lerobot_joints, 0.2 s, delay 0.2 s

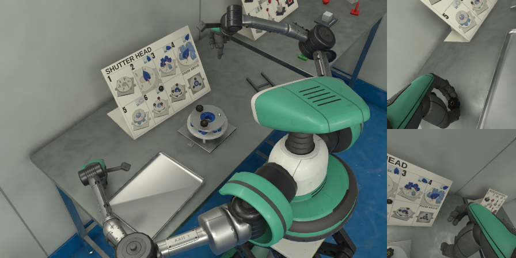R joints 121 51 -81 103 -109 108 -102, 526 -239 301, 0 0 -100, 82 -57 -1, 46, tips 15 17 124, 24 77 125, 6 77 125, -10 40 66, -21 39 60. L joints 91 68 -92 90 94 -45 -13, 581 315 20, 0 1 -100, -84 54 1, 22, tips 15 -27 124, 24 -63 125, 6 -64 125, -9 -40 66, -21 -39 59. Torso joints 221. Base. Camera -148 669 1152, 43 -50 -75, -75 -66 0
{"right_j1.pos": 120.5, "right_j2.pos": 51.1, "right_j3.pos": -81.3, "right_j4.pos": 102.8, "right_j5.pos": -108.6, "right_j6.pos": 107.6, "right_j7.pos": -102.3, "right_grip.pos": 48, "right_thumb_x.pos": 15.3, "right_thumb_y.pos": 16.6, "right_thumb_z.pos": 124.1, "right_index_x.pos": 24.1, "right_index_y.pos": 77.5, "right_index_z.pos": 125.3, "right_middle_x.pos": 6.5, "right_middle_y.pos": 77.3, "right_middle_z.pos": 125.3, "right_ring_x.pos": -9.7, "right_ring_y.pos": 40.1, "right_ring_z.pos": 65.8, "right_little_x.pos": -21.5, "right_little_y.pos": 38.8, "right_little_z.pos": 59.6, "left_j1.pos": 90.8, "left_j2.pos": 67.7, "left_j3.pos": -91.6, "left_j4.pos": 90.3, "left_j5.pos": 94.2, "left_j6.pos": -45.1, "left_j7.pos": -13.3, "left_grip.pos": 23, "left_thumb_x.pos": 14.8, "left_thumb_y.pos": -26.7, "left_thumb_z.pos": 124.2, "left_index_x.pos": 23.7, "left_index_y.pos": -62.9, "left_index_z.pos": 125.2, "left_middle_x.pos": 6.1, "left_middle_y.pos": -64.4, "left_middle_z.pos": 124.9, "left_ring_x.pos": -9.5, "left_ring_y.pos": -40.5, "left_ring_z.pos": 65.5, "left_little_x.pos": -21.3, "left_little_y.pos": -38.9, "left_little_z.pos": 59.3, "t1.pos": 221.1, "forward.pos": 0.0, "left.pos": 0.0, "turn_left.pos": 0.0}

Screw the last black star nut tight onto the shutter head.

{"right_j1.pos": 120.5, "right_j2.pos": 51.1, "right_j3.pos": -81.3, "right_j4.pos": 102.7, "right_j5.pos": -108.6, "right_j6.pos": 107.6, "right_j7.pos": -102.3, "right_grip.pos": 48, "right_thumb_x.pos": 15.4, "right_thumb_y.pos": 16.7, "right_thumb_z.pos": 124.2, "right_index_x.pos": 24.0, "right_index_y.pos": 77.7, "right_index_z.pos": 125.3, "right_middle_x.pos": 6.6, "right_middle_y.pos": 77.8, "right_middle_z.pos": 125.3, "right_ring_x.pos": -9.7, "right_ring_y.pos": 40.0, "right_ring_z.pos": 65.7, "right_little_x.pos": -21.3, "right_little_y.pos": 38.8, "right_little_z.pos": 59.6, "left_j1.pos": 90.8, "left_j2.pos": 67.7, "left_j3.pos": -91.6, "left_j4.pos": 90.2, "left_j5.pos": 94.2, "left_j6.pos": -45.0, "left_j7.pos": -13.3, "left_grip.pos": 5, "left_thumb_x.pos": 16.8, "left_thumb_y.pos": -40.7, "left_thumb_z.pos": 120.2, "left_index_x.pos": 22.7, "left_index_y.pos": -55.6, "left_index_z.pos": 123.2, "left_middle_x.pos": 6.2, "left_middle_y.pos": -57.0, "left_middle_z.pos": 122.9, "left_ring_x.pos": -10.4, "left_ring_y.pos": -40.4, "left_ring_z.pos": 60.2, "left_little_x.pos": -20.7, "left_little_y.pos": -38.9, "left_little_z.pos": 54.1, "t1.pos": 221.0, "forward.pos": 0.0, "left.pos": 0.1, "turn_left.pos": 0.0}
